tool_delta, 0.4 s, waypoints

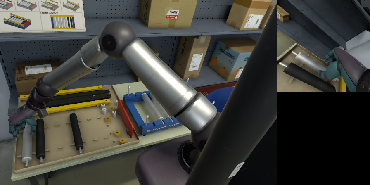R -373 652 529, 0 100 0, -92 0 -38, 20, tips 15 22 124, 15 72 126, 6 43 74, -10 41 66, -21 39 60. Base. Camera 710, 8 59 80, 99 -13 0

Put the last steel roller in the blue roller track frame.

R500499530500500501501t500500500i500500500m500500500r500500499l500500500
